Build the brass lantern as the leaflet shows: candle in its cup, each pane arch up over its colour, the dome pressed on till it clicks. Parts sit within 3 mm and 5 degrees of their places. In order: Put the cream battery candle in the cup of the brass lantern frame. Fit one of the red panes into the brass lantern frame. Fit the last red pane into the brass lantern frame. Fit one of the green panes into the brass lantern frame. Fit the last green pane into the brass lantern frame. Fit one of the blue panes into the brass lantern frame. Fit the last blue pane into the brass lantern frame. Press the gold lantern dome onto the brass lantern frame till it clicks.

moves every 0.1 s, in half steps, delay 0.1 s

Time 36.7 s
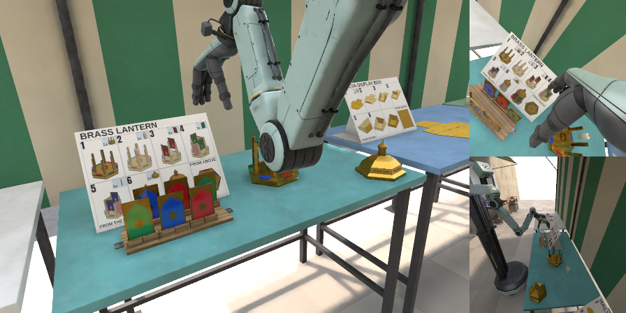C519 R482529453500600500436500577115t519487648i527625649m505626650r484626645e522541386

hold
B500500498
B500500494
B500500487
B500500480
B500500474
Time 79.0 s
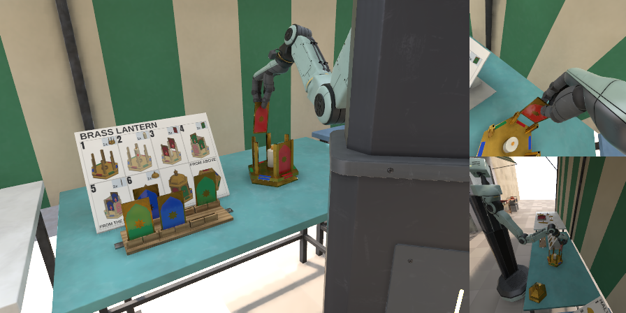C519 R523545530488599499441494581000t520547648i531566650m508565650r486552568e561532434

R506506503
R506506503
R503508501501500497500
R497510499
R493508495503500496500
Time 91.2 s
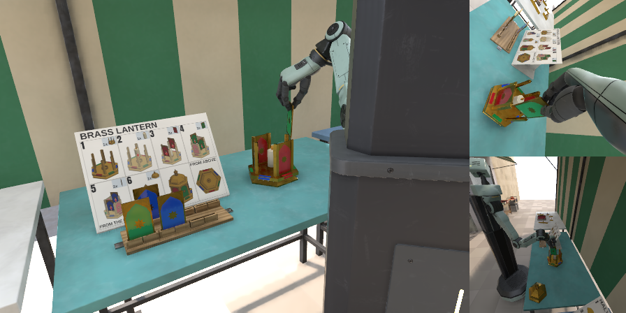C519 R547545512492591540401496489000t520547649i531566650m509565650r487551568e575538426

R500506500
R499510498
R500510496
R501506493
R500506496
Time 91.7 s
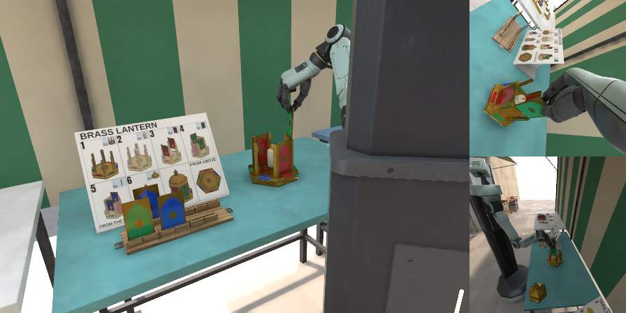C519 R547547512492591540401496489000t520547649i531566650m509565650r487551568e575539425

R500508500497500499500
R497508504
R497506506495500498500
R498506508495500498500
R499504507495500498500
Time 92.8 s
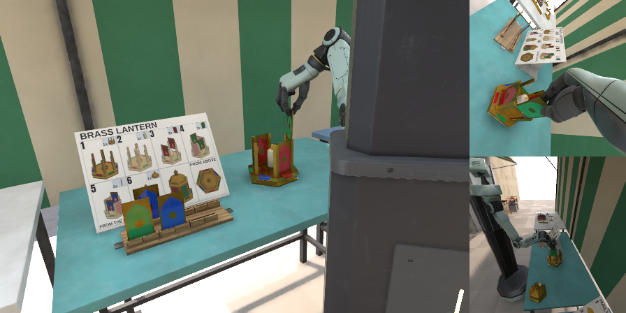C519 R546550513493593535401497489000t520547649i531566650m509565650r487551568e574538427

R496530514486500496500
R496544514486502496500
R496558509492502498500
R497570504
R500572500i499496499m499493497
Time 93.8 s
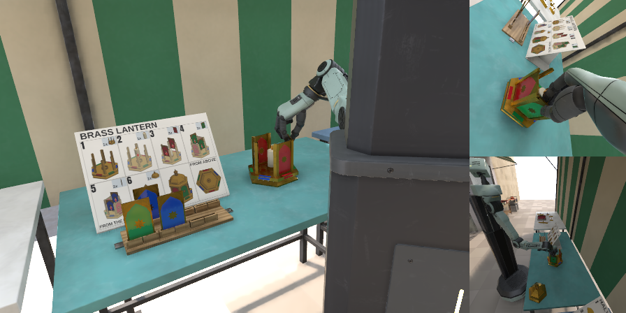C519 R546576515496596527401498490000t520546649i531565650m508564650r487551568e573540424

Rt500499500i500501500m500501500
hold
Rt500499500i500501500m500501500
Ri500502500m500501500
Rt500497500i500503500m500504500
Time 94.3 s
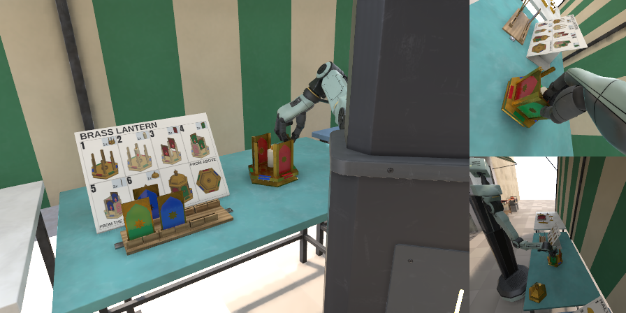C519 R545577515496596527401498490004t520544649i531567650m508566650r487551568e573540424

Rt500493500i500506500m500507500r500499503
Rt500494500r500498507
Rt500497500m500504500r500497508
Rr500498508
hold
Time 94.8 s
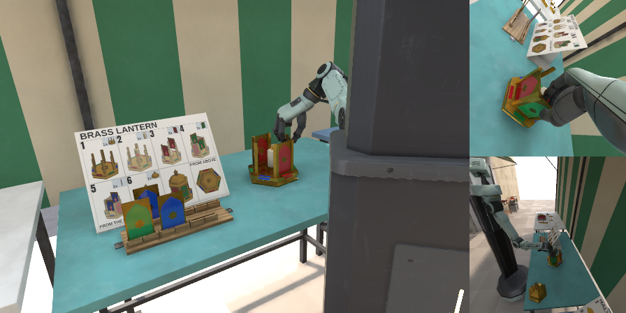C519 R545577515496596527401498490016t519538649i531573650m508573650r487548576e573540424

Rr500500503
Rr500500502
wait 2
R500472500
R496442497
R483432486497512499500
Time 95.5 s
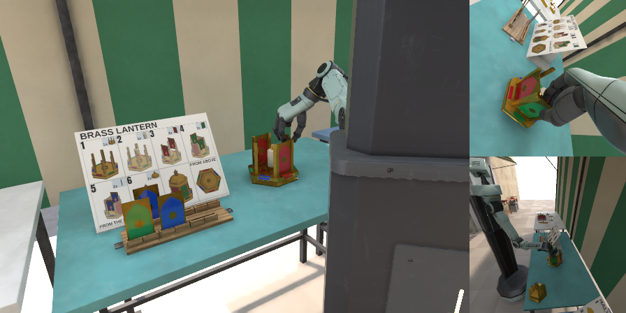C519 R545573515496596528401498490016t519539649i531573650m508573650r487548580e573539425

R466438471493522499500i500501500m500501500
R444464451493524499500
R426492435496522500500
R420510428496522500500
R420516428494522501500
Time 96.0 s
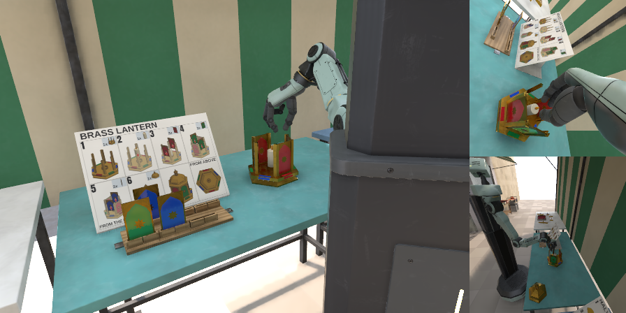C519 R532563503501597524400499510016t519539649i531574650m508574650r487548580e566546413

R420518428494522501500
R420516428494522501500
R420514428495522503500
R421512429495524503500t500499500
R420510428495524503500
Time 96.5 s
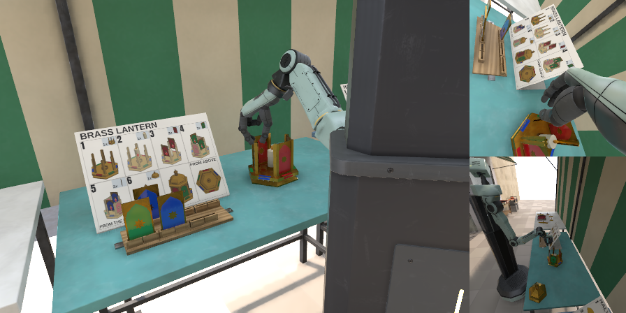C519 R509567483505598517405500532016t519539649i531574650m508574650r487548580e561551395

R420508428495522503500
R421506429496522505500
R421506429496522505500i500501500m500501500
R420504428495522503500
R420502428495522503500
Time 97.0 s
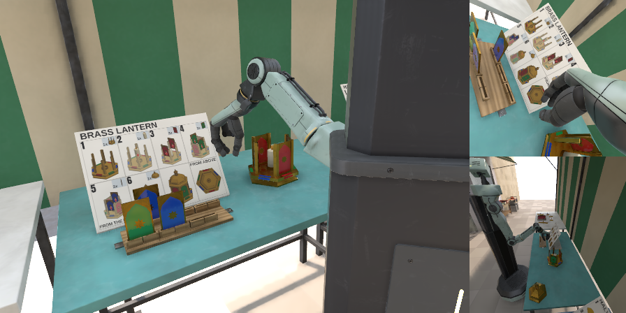C519 R487569462507599512415500552018t519538649i531574650m508574650r487548580e558553385

R421500429496522505500
R422500428496522505500
R421500427494522506500
R420498428494522506500
R421494429496522505500
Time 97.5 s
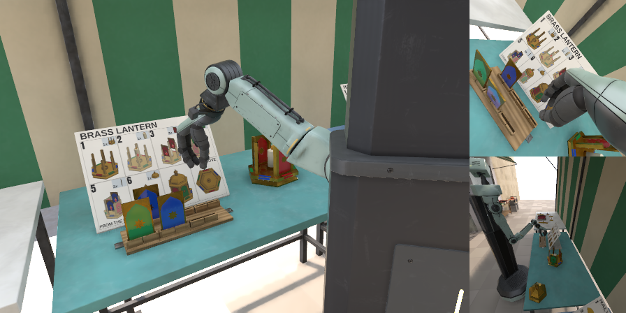C519 R464569442505600506428500570018t519538649i531575650m508575650r487548580e550552382

R422494428496522505500t500499500i500501500m500501500
R420492428496522505500
R420492428496522505500
R422498428496520505500
R431506435497520504500
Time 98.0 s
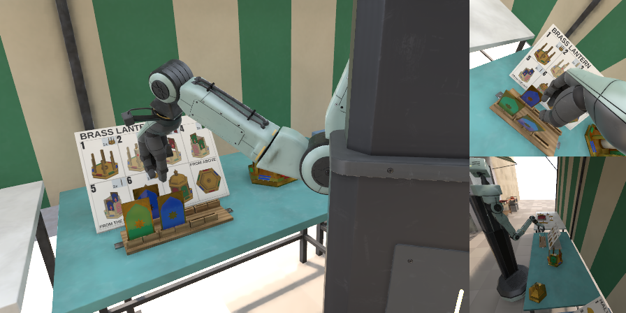C519 R442567422502600502445500584020t519537649i531576650m508576650r487548580e534548379

R453518455497514504500
R474526478497508504500
R492520493
hold
hold
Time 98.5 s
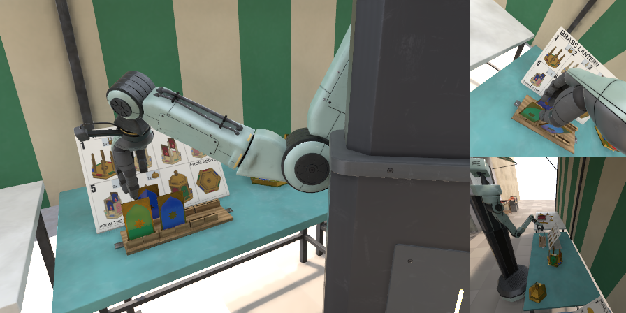C519 R432572413500600500454500589020t519537649i531576650m508576650r487548580e530546377

hold
hold
R500522504t500502500i500499500
R500546509t501506498i500497499m500498499r500500499
R501550506t500502500i500498500m500499500r500501500
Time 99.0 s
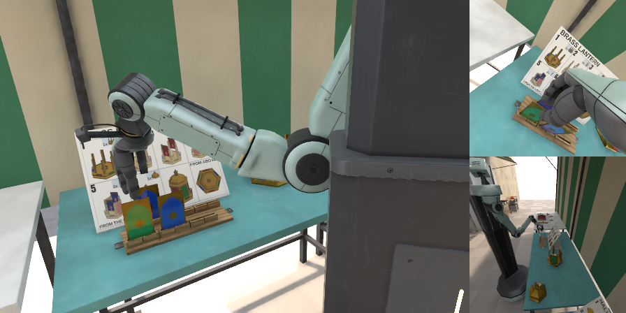C519 R433576414500600500454500589019t519538649i531575650m508576650r487548580e531547377

R500538504t500501500i500499500r500501500
R501522502t500503500i500499500m500499500r500500499
Rt499500500i500499500m500499500r500499500
Rt500501500
Rt500504499i499498499m500498499r500500499
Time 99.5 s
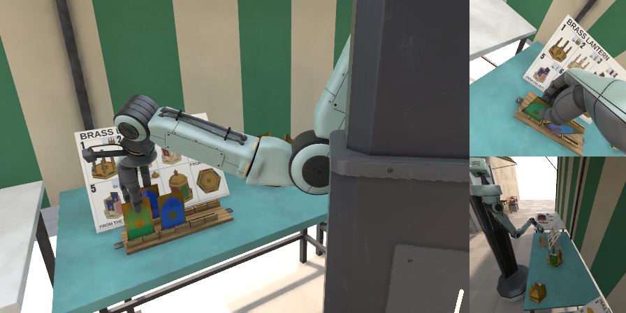C519 R433583415500600500454500589014t519541648i531573650m508574650r487548579e533547377

Rt500502500i500498500m500498500r500500501
Rt500503500i500496500m500496500
Rt500502501r500500501
Rt500503500i500496500m500496500
Rt500504500i500496500m500496500
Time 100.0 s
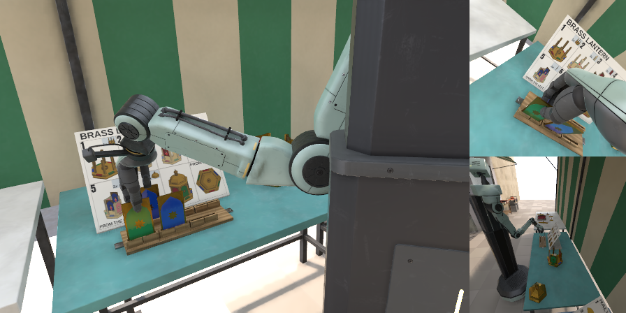C519 R433583415500600500454500589005t520545649i531568650m508570649r487548580e533547377

Rt500504500i500496500m500496500
Rt500502500m500496500
Rt500501500i500499500m499500500
Rt500505498i499498499m500499499r500500499
Rt501510496i499496498m500497498r500500496
Rt501512496i499494498m500495498
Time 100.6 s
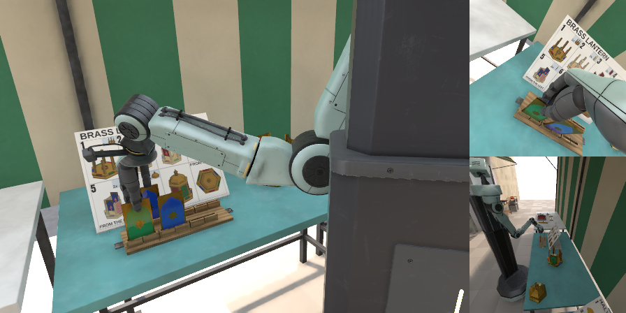C519 R433582415500600500454500589001t520547649i531566650m508567650r487548579e533547377

Rr500500496
R500494500r500500497
R500472500r500500497
R500444500500498500500r500500497
R500420500502492499500r500501497
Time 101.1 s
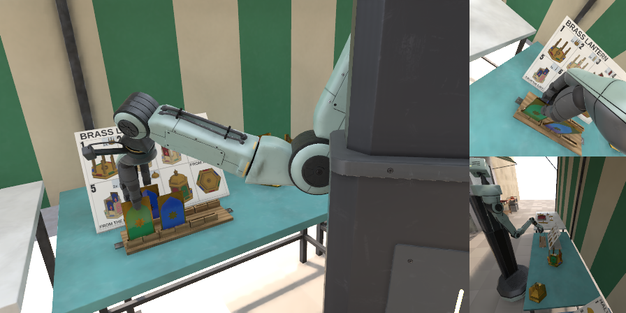C519 R433578415500600500453500588000t520547648i531566650m508567650r487548573e532547377

R498402501502488499500
R497394499501484497500r500501497
R501396502501480497500
R508398511504474498500
R520402523504472498500r500501498
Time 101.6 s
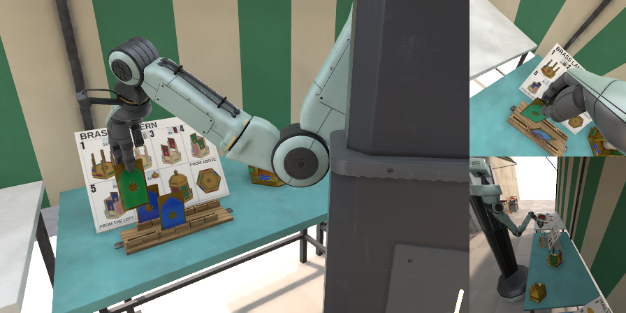C519 R433551415500600502441499580000t520547648i531566650m508567650r487550569e523543380

R537422543501472497500
R553444560501472497500
R563466573501474497500r500502499
R566482580502478499500
R569492581502480499500
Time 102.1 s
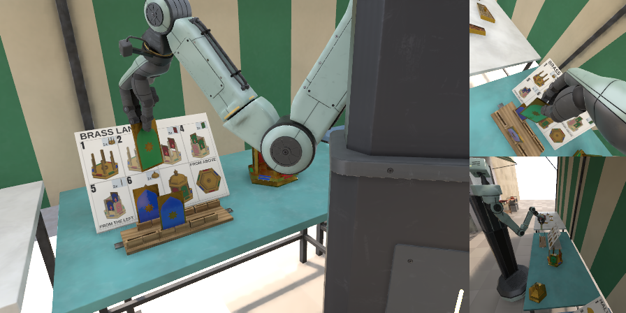C519 R446535430501600504422498562000t520547648i531566650m508567650r487551567e526542392

R568498579504480498500
R568498579504480498500
R568498579502480499500
R568498579502480499500
R568500579502480499500
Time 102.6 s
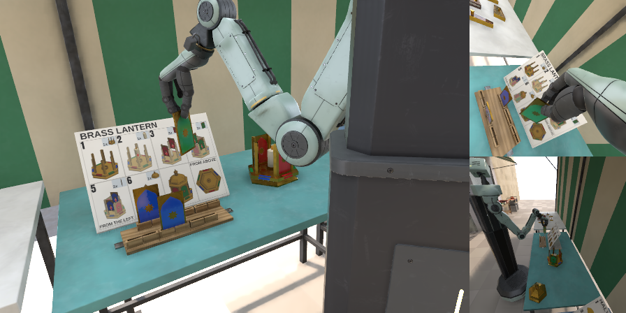C519 R465534452500600507411497545000t520547648i531566650m508567650r487552567e536543404

R569498581502480499500
R569498581504480498500
R566500580504480498500
R568500579503480501500
R568498579503480501500
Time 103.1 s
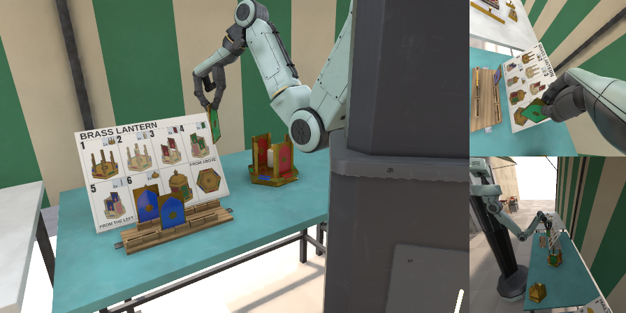C519 R484534475499600509403497526000t520547648i531566650m508567650r487552567e545540418

R568498579502480499500
R568498579502480499500
R568498579503480501500
R568502579503482501500
R567508577503484501500
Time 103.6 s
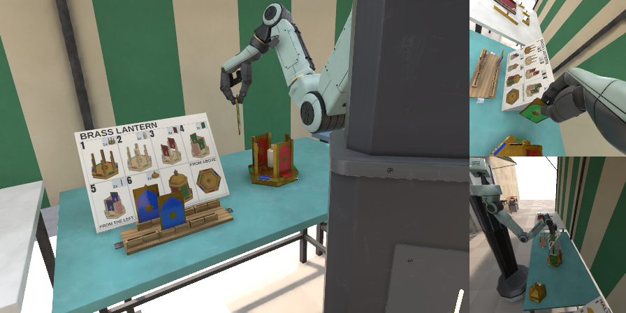C519 R503533497496599511400496506000t520548648i531566650m508567650r487552567e554532433

R555522563503484501500
R538534545503486501500
R519540522502492499500
R505540504
R499524498502500499500
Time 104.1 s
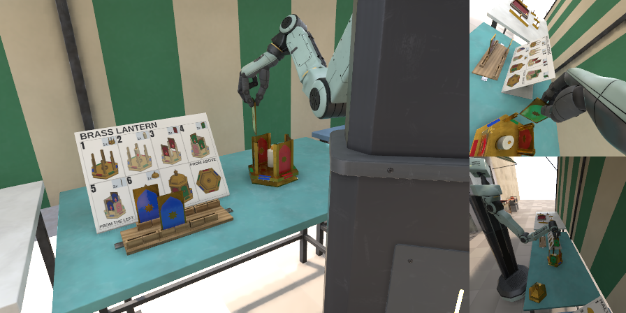C519 R514542510494599511400495494000t520548648i531566650m508567650r487552567e559530437

hold
hold
hold
hold
R500500500
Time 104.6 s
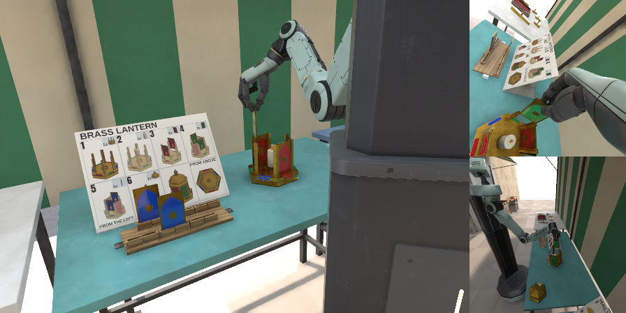C519 R514544510495599512400495494000t520548648i531566650m508567650r487552567e559530437

R496502502500502500500
R496506505500504500500
R496506505500504500500
R498504501t501510497m500495497
R500506500
R500508500
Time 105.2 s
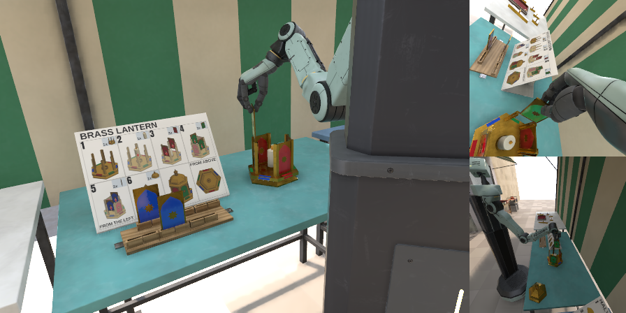C519 R513545511495599512400495496000t520547648i531566650m508566649r487552567e559531436

R501508497
R501506493
R502506495
R501508497
R502510504496500502500
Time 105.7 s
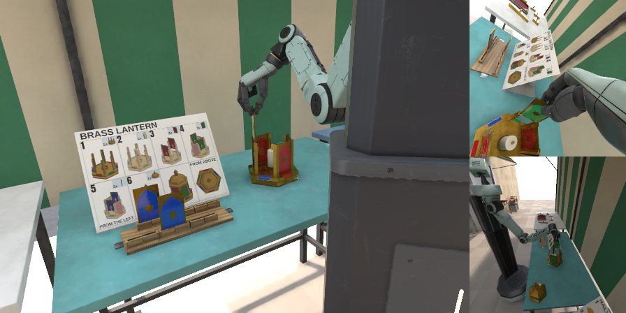C519 R513547510495599512400495496000t520547648i531566650m509566649r487552567e559532435

R499508507494500501500
R500506509496500500500
R501506506496500500500
hold
hold
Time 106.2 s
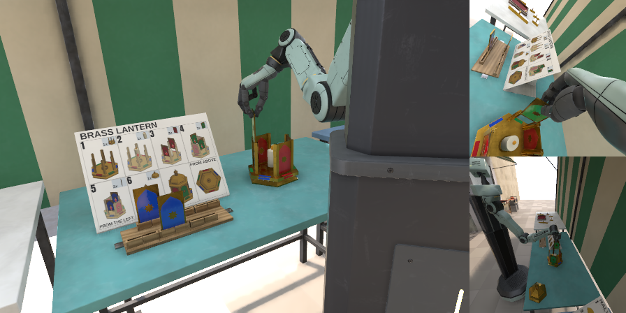C519 R513549511494600507400494497000t520547648i531566650m509566649r487552567e559530437

hold
hold
hold
R498514508493500499500
R499528514486500499500
R500544516486500499500
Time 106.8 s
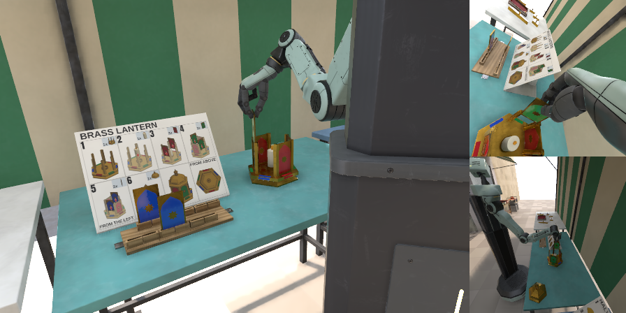C519 R513551512495600504400495497000t520547648i531566650m509566649r487552567e559528439

R500560512491500500500
R500570504496502500500
R502574499
R502564499
R500550500
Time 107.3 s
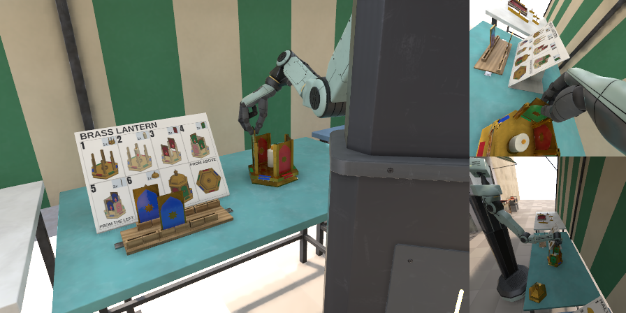C519 R513569514495600497400495498000t520547648i531566650m509566649r487552567e560529438

R500536500
R499526498t502507497i499496498m499496498
R499512498t501502499i500499499m500499499
R500502500t500499500i500501500m500501500
hold
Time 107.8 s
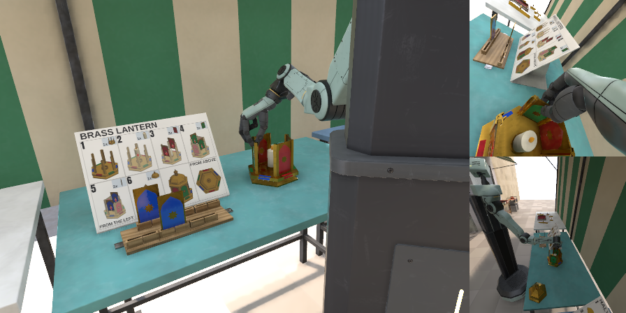C519 R513577514495600497400495498001t520547648i531566650m509567649r487552567e560530437

Rt500499500i500501500m500501500
Rt500499500i500501500m500501500
Rt500497500i500504500m500503500
Rt500494500i500506500m500506500r500498504
Rr500498506
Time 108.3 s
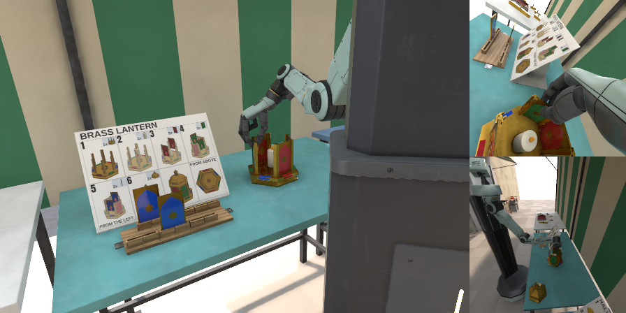C519 R513577514495600497400495498009t520543649i531570650m509571649r487552568e560530437

R500500500m500502501r500499506
Rr500499507
Rr500499506
Rr500498505
Rr500499503
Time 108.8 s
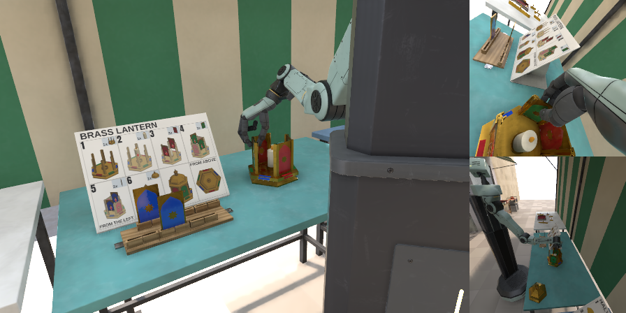C519 R513577514495600497400495498015t520539648i531573650m509573650r487549578e560530437

Rm500501500
R500494500
R500470500
R499446498
R492432486500510500500
R481432469499522498500t500499500
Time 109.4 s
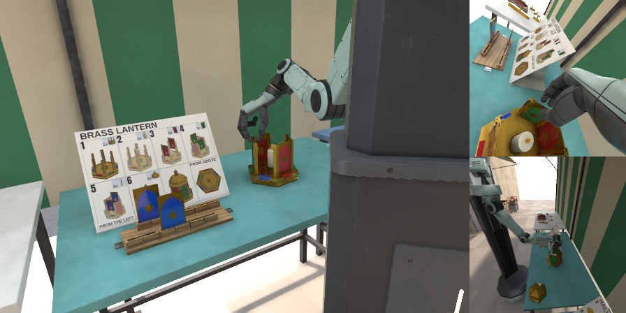C519 R513569514495600498400495499015t520539648i531573650m509574650r487549579e559531436

R465456444499526498500
R449482423499526498500
R441498413499528498500
R437504409499528498500i499501500
R433508411500528500500
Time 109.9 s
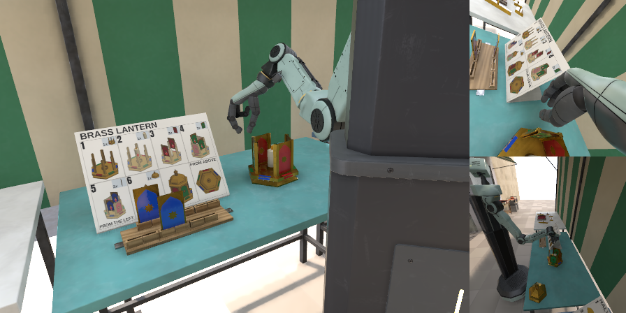C519 R500560495496600499403496525016t519539648i531573650m509574650r487549579e555543417

R433508414500528500500
R432508417499530498500
R428506418499528498500t500499500m500501500
R425506420500528500500
R424506423500528500500
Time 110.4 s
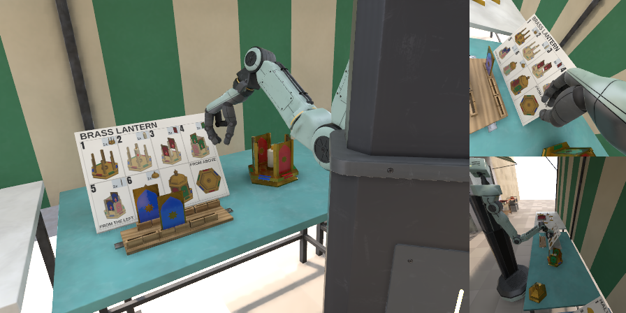C519 R481562472497600500414498551017t519538648i530574650m509574650r487549579e552549397

R423506426499528498500
R421506427499528498500i500501500
R418506429500528500500
R414506431500528500500
R414506433500526500500
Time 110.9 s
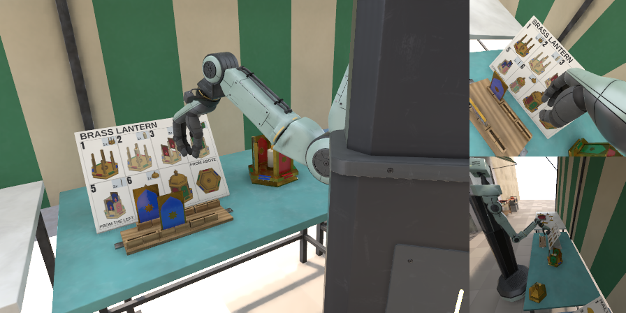C519 R459564451499600501431499573018t519538648i530575650m509575650r487549579e543549389

R413506436500526500500t500499500m499501500
R415512439500526500500
R419518444498526501500m500501500
R442526461498518501500
R471532480500508500500
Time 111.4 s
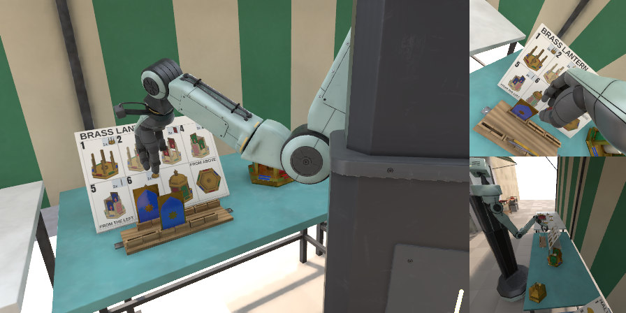C519 R435568435500600500452500588020t519537648i530575650m508576650r487549579e528545385

R492524493
hold
hold
R500500500
hold
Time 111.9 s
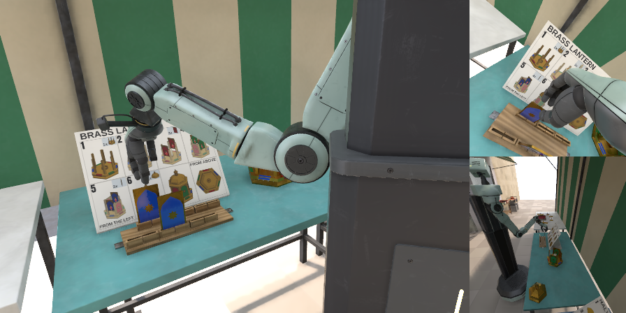C519 R433572433500600500453500588020t519537648i530575650m508576650r487549579e528545384

hold
hold
hold
R500524504500502500500t500501500i500499500m500498500
R500546509t500502500
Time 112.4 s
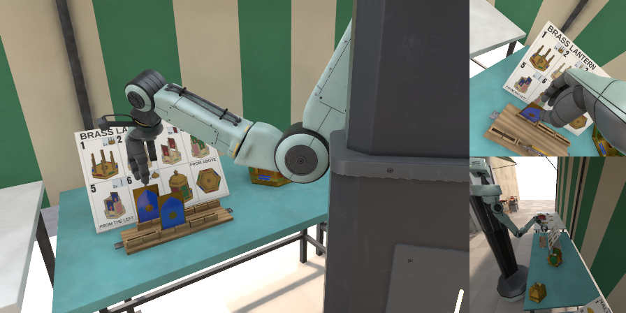C519 R433574434500600500454500589019t519537648i530575650m508575650r487549579e529545384

R499550507t501506499i500498500m500497499r500500498
R499538503t500502500i500498500m500498500r500500501
R501520502t500502500m500498500r500500501
Rt500505499i500497499m500496499r500500499
R500500500t500499500i501500500m500499500r499500500
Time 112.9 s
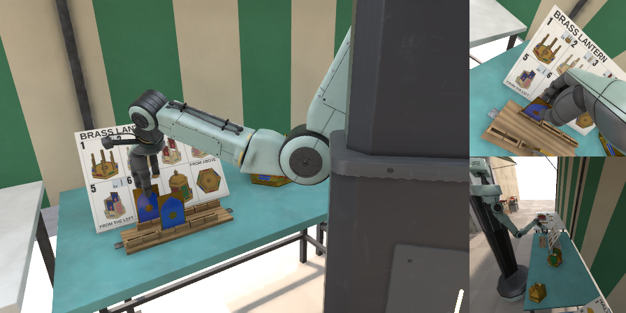C519 R433582435500600500454500589012t520541648i530572650m508571650r487549580e531546384

Rt500499500i500499500m500498500r500500501
Rt500501501i500497501m500496501r500500501
Ri500496500
Ri500495500m500495500
Rt500505500i500494500m500494500
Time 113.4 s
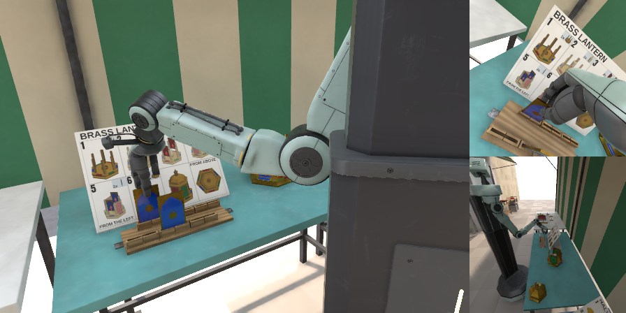C519 R433582435500600500454500589005t520543649i531568650m508566650r487549580e531546384

hold
Rt500501500i500498500m500499500
Rt500505498i499499499m499498498r500500499
Rt501510496i499497498m499496497r500500496
Rt501512496i499496498m499494497
Rr500500496
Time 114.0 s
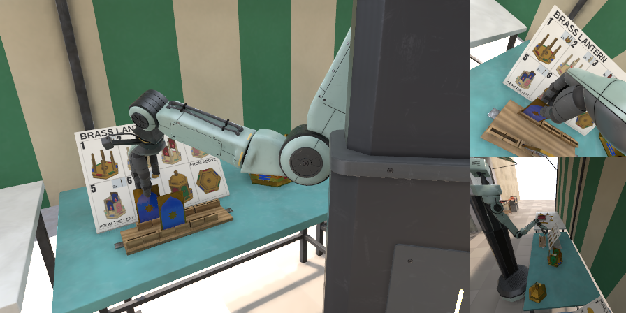C519 R433583435500600500454500589000t520545648i530565650m508564650r487549577e531546384

R500494500i499495498m500493497r500500497
R500470500r500500497
R503442501500502500500r500501497
R515422510498510501500
R530414525498516501500r500501497
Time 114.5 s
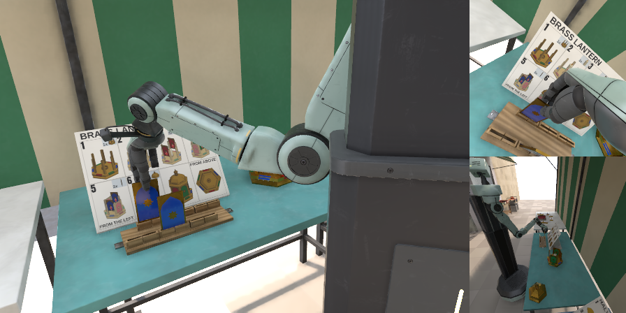C519 R434574435499600500455499590000t520545648i530565650m509563650r487549572e529545385

R550428546499518503500
R567446559501520502500r500501497
R578458567500520500500
R580464568500518500500
R580468568500518500500i499496499r500501498
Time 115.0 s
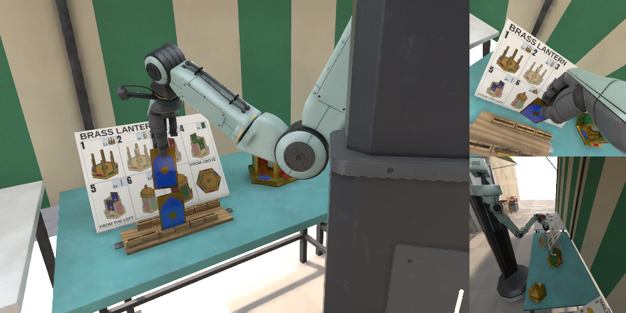C519 R450557449496600500472499596000t520545648i530565650m509563650r486551569e532545390

R581470570501520502500
R581470570501522502500
R581472570500520500500
R581472570500520500500
R581472570501520502500
